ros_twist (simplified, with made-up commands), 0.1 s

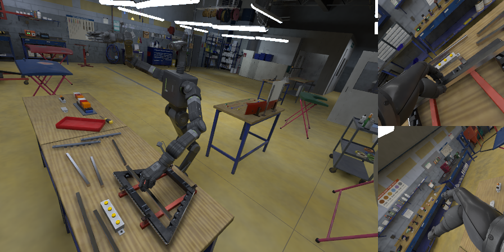R 555 -241 1531, 87 47 -12, 47 -88 -1, 96, tips 15 -12 123, 21 106 124, 4 106 125, -13 107 122, -28 104 102. L 516 654 946, 13 0 -99, -99 -11 -13, 10, tips 15 -39 124, 22 -65 127, 4 -64 126, -10 -40 66, -21 -39 60. Base. Camera 786 1230 1587, -56 -71 -43, -82 56 15

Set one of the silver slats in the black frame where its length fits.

right_twist: {linear: {x: 0.000, y: 0.000, z: 0.000}, angular: {x: 0.00, y: 0.00, z: 0.00}}
right_gripper: {position: 0.096}
right_thumb: {thumb_x: 0.000, thumb_y: 0.000, thumb_z: 0.000}
right_index: {index_x: 0.000, index_y: 0.000, index_z: 0.000}
right_middle: {middle_x: 0.000, middle_y: 0.000, middle_z: 0.000}
right_ring: {ring_x: 0.000, ring_y: 0.000, ring_z: 0.000}
right_little: {little_x: 0.000, little_y: 0.000, little_z: 0.000}
left_twist: {linear: {x: 0.002, y: 0.000, z: -0.040}, angular: {x: 0.00, y: 0.00, z: 0.00}}
left_gripper: {position: 0.000}
left_thumb: {thumb_x: 0.000, thumb_y: 0.000, thumb_z: 0.000}
left_index: {index_x: 0.000, index_y: 0.000, index_z: 0.000}
left_middle: {middle_x: 0.000, middle_y: 0.000, middle_z: 0.000}
left_ring: {ring_x: 0.000, ring_y: 0.000, ring_z: 0.000}
left_little: {little_x: 0.000, little_y: 0.000, little_z: 0.000}
cmd_vel: {linear: {x: 0.000, y: 0.000}, angular: {z: 0.00}}
